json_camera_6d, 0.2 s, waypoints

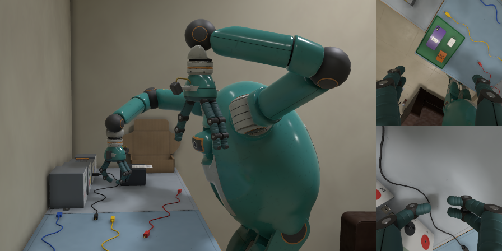R -286 224 1676, -1 99 11, 90 6 -44, 27, tips 0 -23 130, 12 21 131, -12 21 131. L 24 31 990, -2 99 10, -63 -9 77, 126, tips 0 75 145, 12 -74 147, -12 -74 147. Base. Camera 1224, 1 -99 -10
{"right": {"position": [-0.286, 0.224, 1.676], "rotation": [0.441, -0.093, 0.893, 0.897, 0.059, -0.437], "gripper": 0.027, "thumb": [0.000, -0.023, 0.130], "index": [0.012, 0.021, 0.131], "middle": [-0.012, 0.021, 0.131]}, "left": {"position": [0.024, 0.031, 0.990], "rotation": [-0.773, 0.053, -0.632, -0.634, -0.092, 0.768], "gripper": 0.126, "thumb": [0.000, 0.075, 0.145], "index": [0.012, -0.074, 0.147], "middle": [-0.012, -0.074, 0.147]}, "base": [0.000, 0.000, 0.000]}

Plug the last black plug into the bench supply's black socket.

{"right": {"position": [-0.263, 0.233, 1.586], "rotation": [0.081, -0.112, 0.990, 0.997, 0.018, -0.080], "gripper": 0.027, "thumb": [0.000, -0.023, 0.130], "index": [0.012, 0.021, 0.131], "middle": [-0.012, 0.021, 0.130]}, "left": {"position": [0.024, 0.031, 0.990], "rotation": [-0.773, 0.053, -0.632, -0.634, -0.093, 0.768], "gripper": 0.126, "thumb": [0.000, 0.075, 0.145], "index": [0.012, -0.074, 0.147], "middle": [-0.012, -0.074, 0.147]}, "base": [0.000, 0.000, 0.001]}
